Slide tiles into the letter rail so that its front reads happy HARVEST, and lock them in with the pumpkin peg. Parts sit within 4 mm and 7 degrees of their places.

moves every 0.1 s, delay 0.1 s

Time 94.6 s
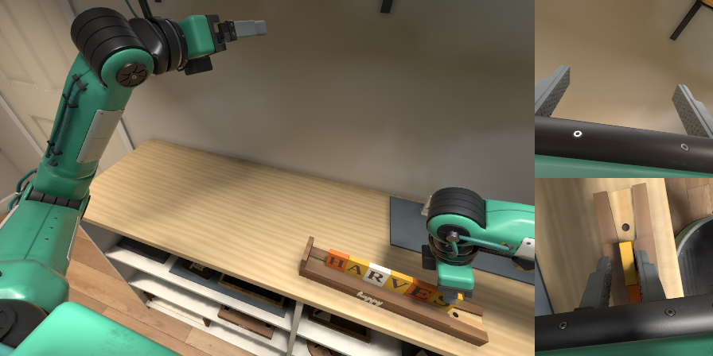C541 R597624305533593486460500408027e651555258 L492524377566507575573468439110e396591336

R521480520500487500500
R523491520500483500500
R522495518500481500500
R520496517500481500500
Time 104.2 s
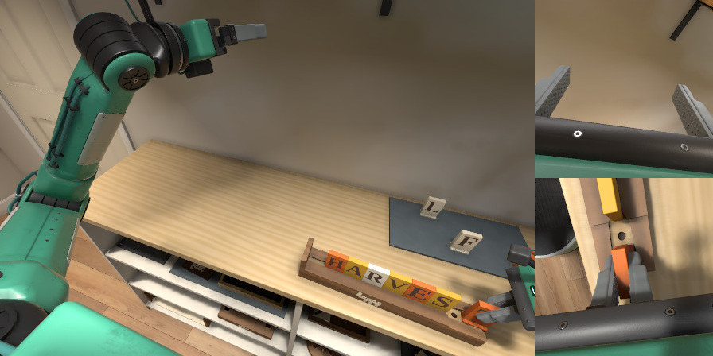C541 R611633297468593515541499591011e663561204 L492525377566507575573468439110e395592336

R500501499
R499501499500500500500
R499501499
R499502499
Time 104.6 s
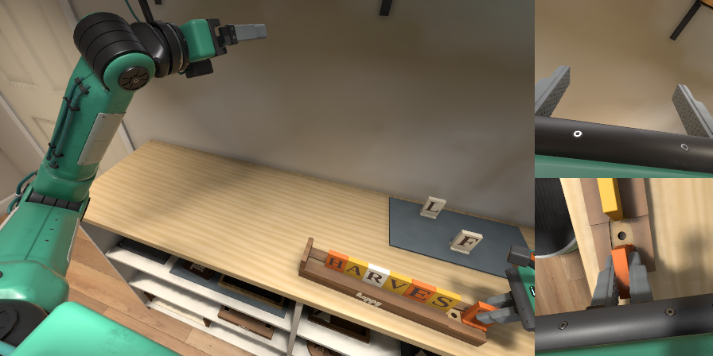C541 R611633297467593515541500591011e663561205 L492525377566507575573468439110e395592336

R500502499
R500499499
hold
hold
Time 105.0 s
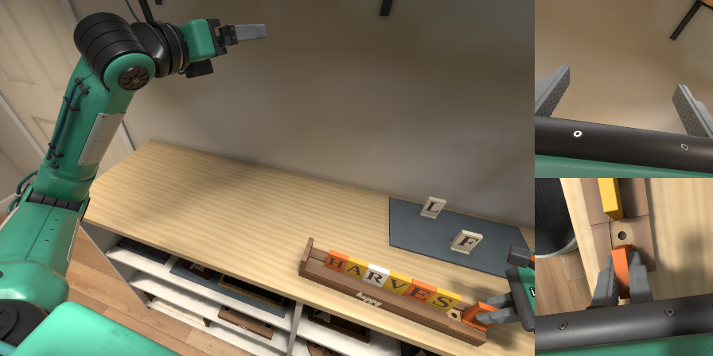C541 R611633297467593515541500591011e663561204 L492525377566507575573468439110e395592336

hold
hold
hold
R495499501
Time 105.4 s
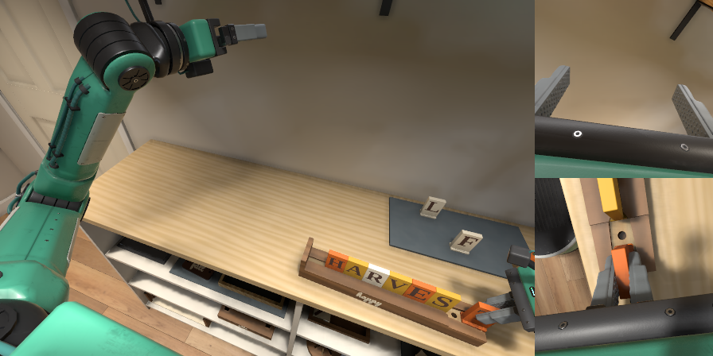C541 R611633297467593515541500591011e663561204 L492525377566507575573468439110e395592336

R491500503
R489500504
R488500504500501500500
R487500504
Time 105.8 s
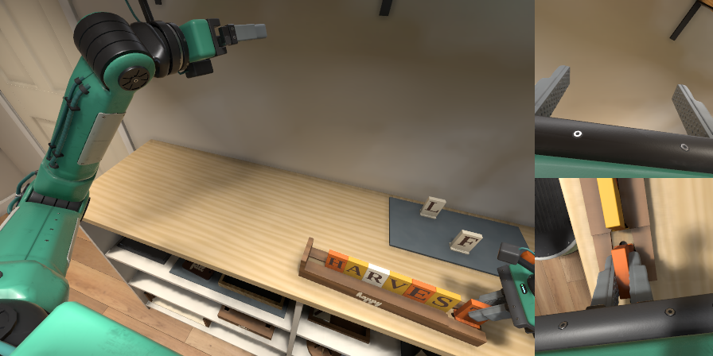C541 R608633299468593515541500591011e663561207 L492525377566507575573468439110e395592336

R486500504500500500500
R485500505
R485500506
R485500505
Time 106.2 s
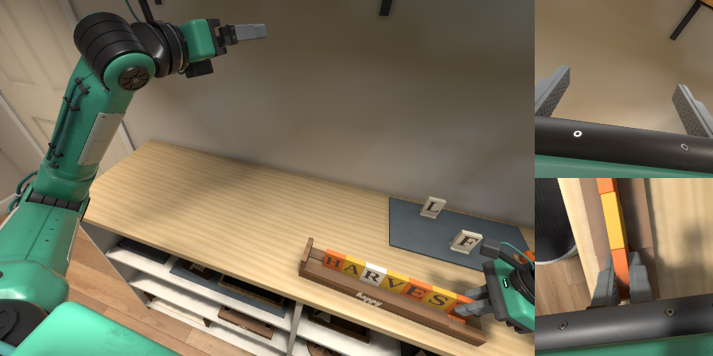C541 R602633301468594515541500591011e663561212 L492525377566507575573468439110e395592336

R485500505
R487500504
R489500503
R491500503
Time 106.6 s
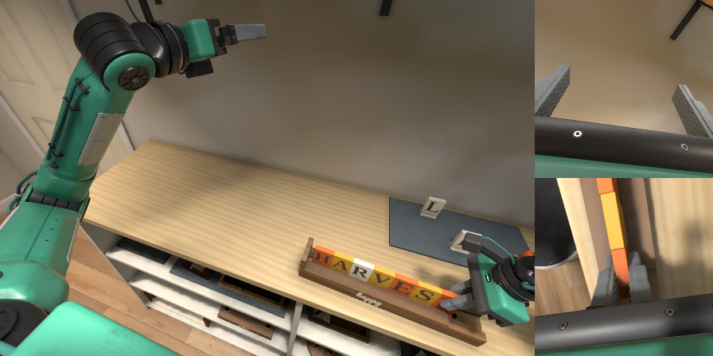C541 R596633304468594515541500591011e663562218 L492525377566507575573468439110e395592335

R493500502
hold
R499500500
hold
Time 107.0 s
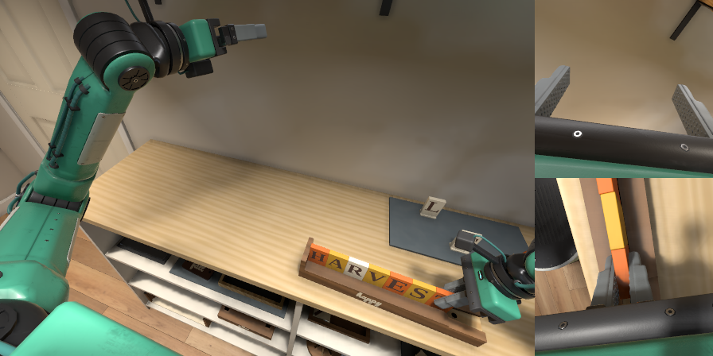C541 R594633305468594515541500591011e663562221 L492525377566507575573468439110e395592335

hold
R499500500501500500516
hold
R500500499500500500500
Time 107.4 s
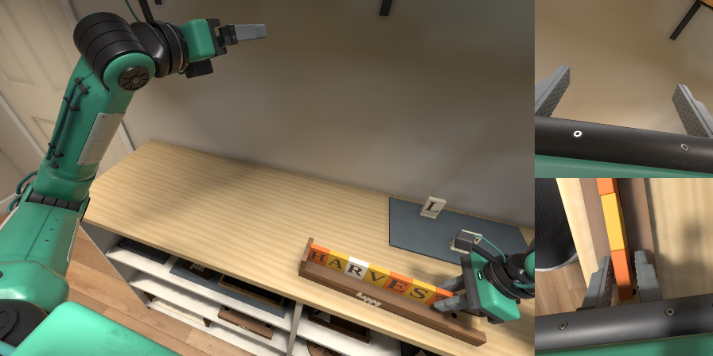C541 R594634305468593515541499591027e663562221 L492525377566507575573468439110e395592335

R500499499
R500497499
R502488499e501494499
R505478498e500491495
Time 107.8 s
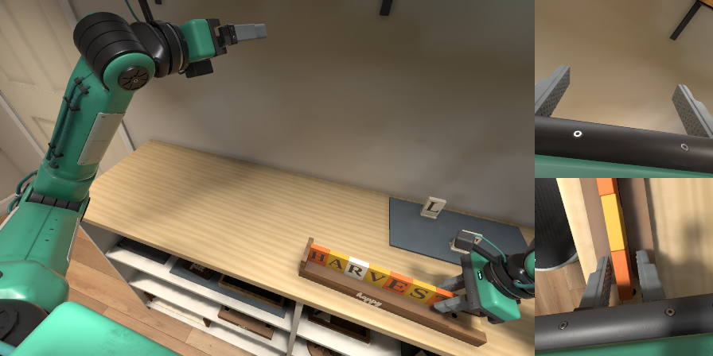C541 R594633305468593515541500591027e663562221 L492525377566507575573468439110e395592335

R512470501500502500500e501490490
R520467505500505500503e501490489
R522475508500511500500
R520488509500516500500
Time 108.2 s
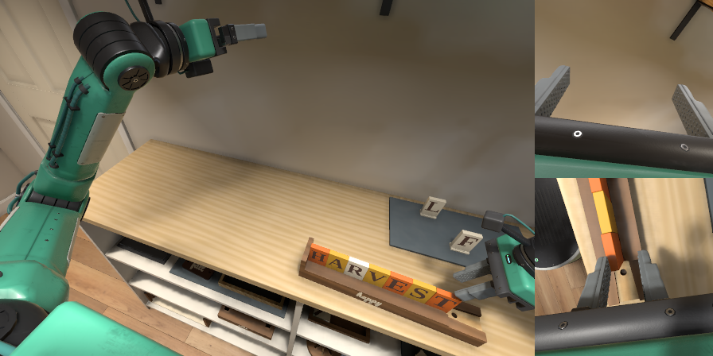C541 R601620306469593517547499588030e663558216 L492525377566507575573468439110e395593335

R516495508500518499500
R514496507500519499500
R513497506500519500500
R512497506500519500504
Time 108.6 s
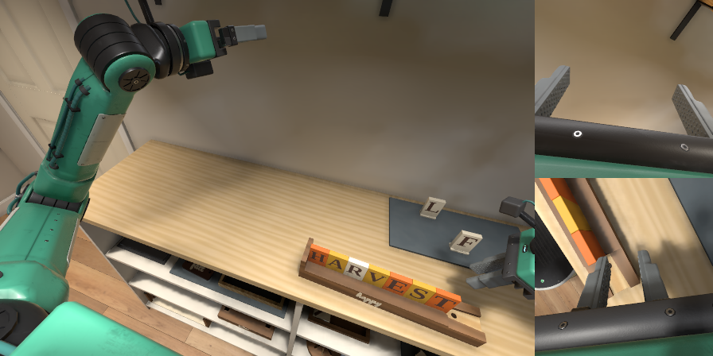C541 R608618310475594525569500572030e663557213 L492526377566507575573468439110e395592335

R512498506500519499500
R512498506500518499500
R512498506500518499500
R512498506500519500503e499496504
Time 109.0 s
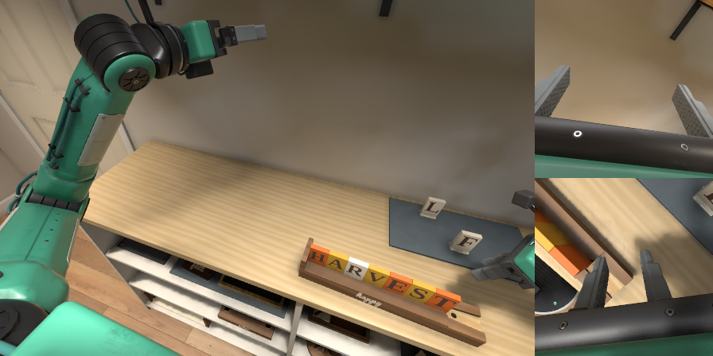C541 R614617313483594531587500549034e663557212 L492526377566507575573468439110e395592335

R512498505500519500500
R513498505500518499500
R513499505499518499500
R512499505499519500503
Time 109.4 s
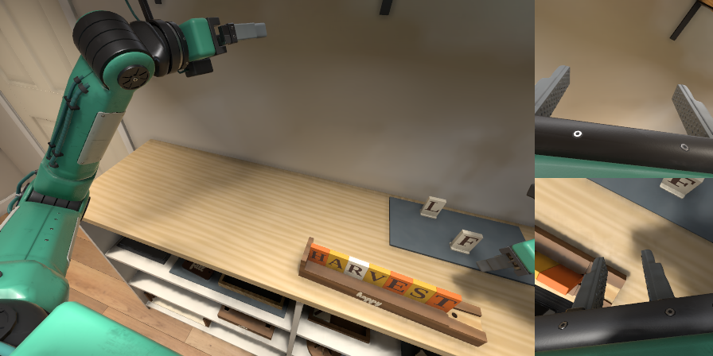C541 R620616316493594534597500523037e663555213 L492525377566507575573468439110e395592336

R512499506500519500500
R513499505500519499500
R513499505500518499500
R512498505500518500503
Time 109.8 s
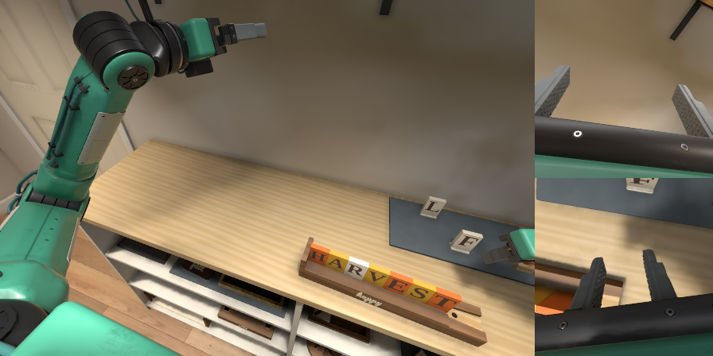C541 R626616318503594534600500493040e663555215 L492525377566507575573468439110e395592336

R512499505500519500500e499496510
R512499504500519499500
R512499504500518499500
R512499505500518500503
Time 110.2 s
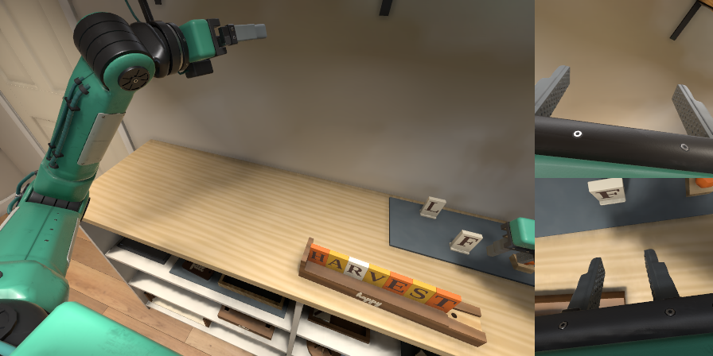C541 R631617321512594531594500465043e663554218 L492525377566507575573468439110e395592335

R513499504500519500500
R513499504500519500500
R512499504500519500500
R511499504500518500503
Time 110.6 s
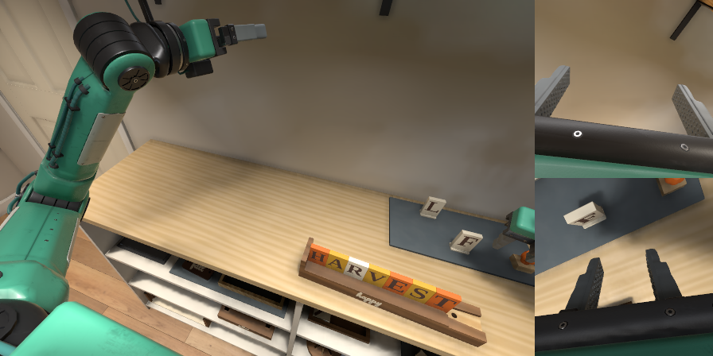C541 R637617323520594526580500440046e662555222 L492525377566507575573468439110e395592335

R512499504499518500500e498497513
R512499504499519499500e497496516
R511499504500519499500e497498515
R512499503500518500500e497498513
